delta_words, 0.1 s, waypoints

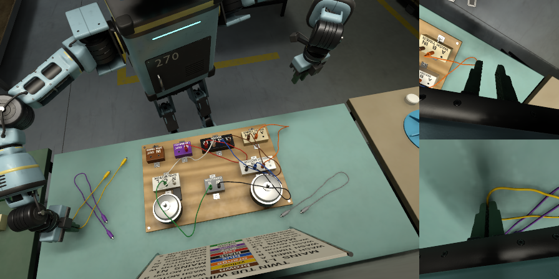R -533 904 138, 12 99 0, -3 0 100, 3. L 291 682 616, -7 99 13, 89 1 45, 23. Base. Camera 916, -4 88 48, 100 5 0

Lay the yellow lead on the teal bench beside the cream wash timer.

R right 3 up 71 away 7 tipaway 0 close 3 L right 0 tipaway 0 close 1 B500500500
